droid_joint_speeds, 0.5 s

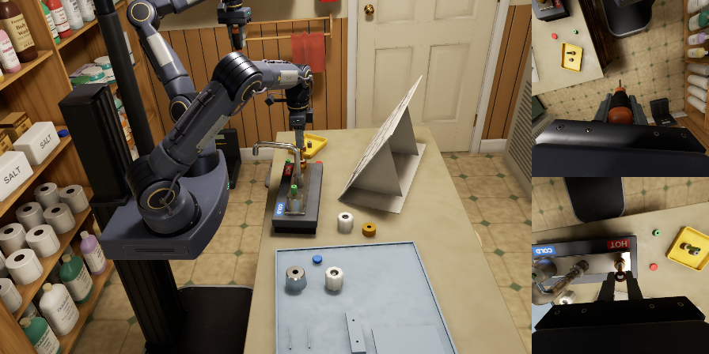R joints -33 56 22 77 -33 70 70, 411 148 160, -1 0 -100, 7 100 0, 20. L joints -23 -28 -38 89 -37 105 45, 189 491 381, 0 -1 -100, -94 34 -1, 29. Torso joints 574. Base. Camera 489 -1052 867, -14 81 -57, 99 10 -10

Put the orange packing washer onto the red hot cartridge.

[0.00, 0.01, -0.01, 0.01, -0.01, -0.03, 0.01, 1.00, 0.00, 0.00, 0.00, 0.00, 0.00, 0.00, 0.00, 1.00, 0.000, 0.000, 0.000, 0.000]
